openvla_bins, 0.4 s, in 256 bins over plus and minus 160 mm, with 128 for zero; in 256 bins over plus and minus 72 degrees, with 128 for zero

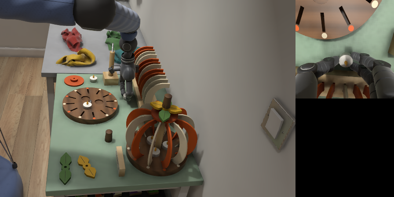R -97 -18 1421, -6 81 59, -22 -58 78, 26, tips 0 -24 176, 15 24 178, -15 25 178. Base. Camera 830, 13 -81 -57

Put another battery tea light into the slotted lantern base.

129 114 117 128 128 128 20 128 128 128 128 128 128 128 128 128 128 128 128
